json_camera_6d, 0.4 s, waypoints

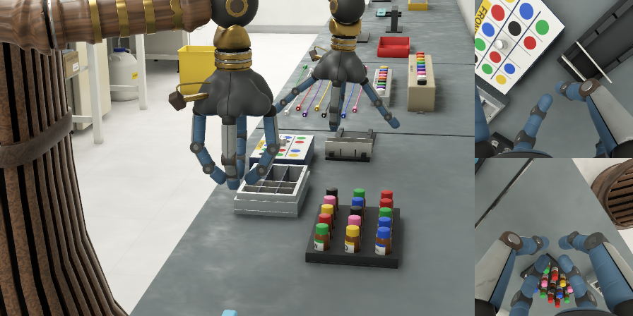R -3 27 1315, 2 95 31, 14 -31 94, 29, tips 0 -24 179, 24 0 179, 0 24 178, -24 0 178. L 238 -87 1927, -6 95 32, 23 -30 93, 12, tips 0 16 179, 145 0 158, 0 -16 179, -143 0 160. Camera 625, -2 -95 -31
{"right": {"position": [-0.003, 0.027, 1.315], "rotation": [-0.990, -0.027, 0.141, 0.142, -0.311, 0.940], "gripper": 0.029, "thumb": [0.000, -0.024, 0.179], "index": [0.024, 0.000, 0.179], "middle": [0.000, 0.024, 0.178], "ring": [-0.024, 0.000, 0.178]}, "left": {"position": [0.238, -0.087, 1.927], "rotation": [-0.971, -0.131, 0.200, 0.231, -0.295, 0.927], "gripper": 0.012, "thumb": [0.000, 0.016, 0.179], "index": [0.145, 0.000, 0.158], "middle": [0.000, -0.016, 0.179], "ring": [-0.143, 0.000, 0.160]}}

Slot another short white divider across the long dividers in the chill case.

{"right": {"position": [-0.003, 0.027, 1.315], "rotation": [-0.990, -0.026, 0.141, 0.142, -0.310, 0.940], "gripper": 0.029, "thumb": [0.000, -0.024, 0.179], "index": [0.024, 0.000, 0.179], "middle": [0.000, 0.024, 0.179], "ring": [-0.024, 0.000, 0.179]}, "left": {"position": [0.283, -0.095, 1.996], "rotation": [-0.970, -0.148, 0.194, 0.232, -0.305, 0.924], "gripper": 0.011, "thumb": [0.000, 0.016, 0.179], "index": [0.145, 0.000, 0.158], "middle": [0.000, -0.016, 0.179], "ring": [-0.146, 0.000, 0.157]}}
